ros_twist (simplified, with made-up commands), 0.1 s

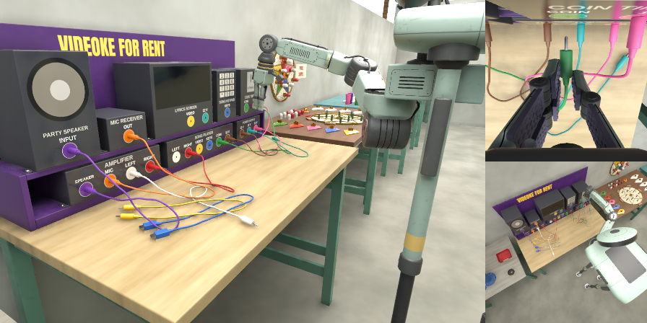R 749 -237 175, 15 0 -99, -1 -100 0, 13. Base. Camera 102 976 369, 49 -82 -31, -86 -52 1

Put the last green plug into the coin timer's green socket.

twist: {linear: {x: 0.025, y: -0.003, z: -0.005}, angular: {x: 0.00, y: 0.00, z: 0.00}}
gripper: {position: 0.000}
cmd_vel: {linear: {x: 0.000, y: 0.000}, angular: {z: 0.00}}
